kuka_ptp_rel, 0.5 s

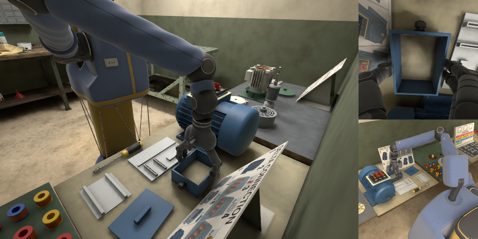R joints 115 15 -128 90 -59 24 -27, 839 -49 53, 0 0 -100, -98 -18 0, 111, tips 0 -68 177, 15 66 178, -15 66 178. Torso joints 507. Camera 1155 -418 534, -65 57 -51, 65 76 2

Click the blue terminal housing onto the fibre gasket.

PTP_REL {A1 1.95, A2 0.28, A3 0.90, A4 0.30, A5 -1.52, A6 1.65, A7 -0.29}
GRIP(95.9)
